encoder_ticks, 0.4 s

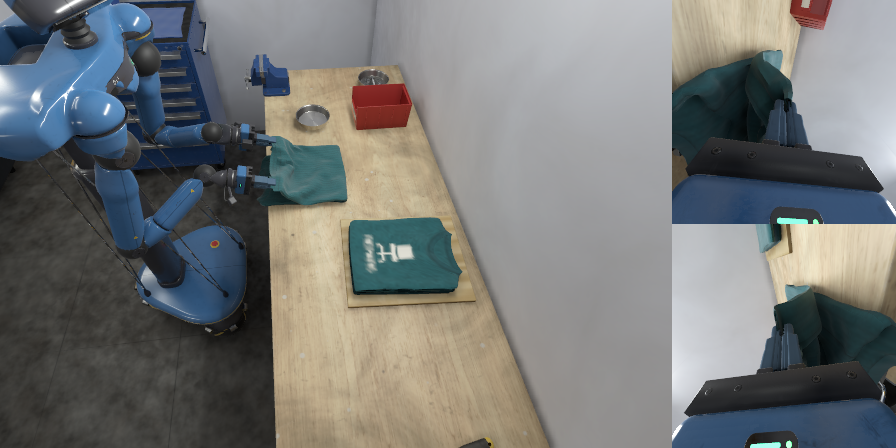R joints -35 -23 139 -45 -55 -49, 455 -110 990, 96 -3 -26, -26 1 -96, 4. L joints -31 -22 138 -38 -51 -55, 467 107 990, 96 -2 -26, 26 -1 97, 5. Torso joints 627. Base. Camera 528 -1018 1991, 10 57 -81, 99 -14 3
1651,1791,3630,1540,1425,1488,4,1694,1800,3622,1614,1471,1421,5,627,0,0,2048

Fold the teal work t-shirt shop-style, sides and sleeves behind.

1610,1750,3587,1432,1469,1613,0,1672,1750,3585,1516,1541,1534,0,627,0,0,2048
